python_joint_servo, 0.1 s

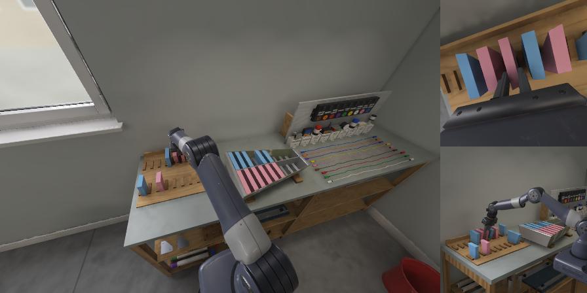R joints -17 71 36 -8 52 20, 768 189 98, 39 0 -92, 1 -100 0, 20. Torso joints 576. Base. Camera 24 132 760, 73 -20 -65, -26 -97 0
arm.servo_j([-0.295, 1.236, 0.621, -0.145, 0.904, 0.355])
arm.gripper.move(0.020)
torso.move(0.576)
base.move(0.000, 0.000, 0.000)

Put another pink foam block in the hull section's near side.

arm.servo_j([-0.293, 1.214, 0.619, -0.136, 0.924, 0.347])
arm.gripper.move(0.018)
